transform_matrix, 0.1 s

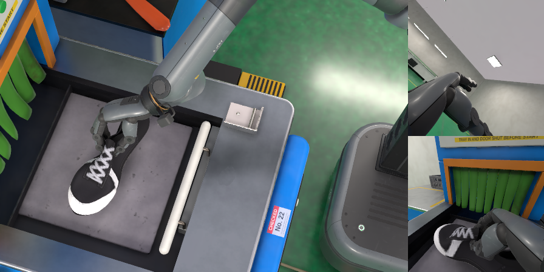R 375 -754 896, 55 -7 -83, 0 -100 8, 5, tips 17 39 121, 25 60 124, 6 61 123, -14 59 121. L 551 112 1164, 37 -91 15, -82 -40 -40, 96, tips 17 13 122, 29 -106 124, 6 -107 125, -18 -107 121. Camera 862 -441 2185, -40 -10 -91, -29 96 3
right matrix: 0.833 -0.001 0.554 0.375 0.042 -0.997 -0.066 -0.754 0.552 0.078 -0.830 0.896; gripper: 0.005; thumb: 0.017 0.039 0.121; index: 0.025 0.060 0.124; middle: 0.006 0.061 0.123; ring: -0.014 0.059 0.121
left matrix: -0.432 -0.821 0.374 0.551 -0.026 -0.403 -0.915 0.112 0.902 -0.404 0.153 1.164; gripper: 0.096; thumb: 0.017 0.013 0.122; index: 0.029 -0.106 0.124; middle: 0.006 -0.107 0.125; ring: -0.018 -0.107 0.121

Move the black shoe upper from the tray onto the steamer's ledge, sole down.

right matrix: 0.834 0.016 0.552 0.376 0.061 -0.996 -0.063 -0.729 0.549 0.086 -0.831 0.938; gripper: 0.000; thumb: 0.018 0.047 0.118; index: 0.024 0.054 0.122; middle: 0.006 0.059 0.122
left matrix: -0.432 -0.821 0.374 0.551 -0.025 -0.403 -0.915 0.113 0.902 -0.404 0.153 1.164
